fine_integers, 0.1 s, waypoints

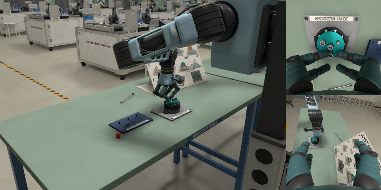R 418 -218 345, 30 76 -57, 95 -22 21, 112, tips 19 -66 131, 19 66 131, -19 66 131, -19 -66 131. L 382 32 56, 0 0 -100, 1 100 0, 14, tips 19 14 109, 19 -16 110, -19 -14 109, -19 14 109. Base. Camera -345 885 525, 67 -64 -37, -70 -72 -1
41794,-21776,34502,-18439,-16431,-11474,11170,1858,-6588,13114,1857,6572,13121,-1857,6571,13121,-1857,-6572,13120,38155,3218,5616,117,31382,25,1389,1856,1401,10888,1857,-1608,11035,-1857,-1410,10917,-1857,1409,10896,0,0,0

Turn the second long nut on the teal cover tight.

41801,-21671,34528,-18448,-16443,-11467,11170,1858,-6583,13116,1857,6567,13123,-1857,6567,13123,-1857,-6567,13123,38813,1602,5561,141,31385,-14,538,1856,1417,10897,1857,-790,10545,-1857,-1408,10892,-1857,1434,10912,-6,107,2
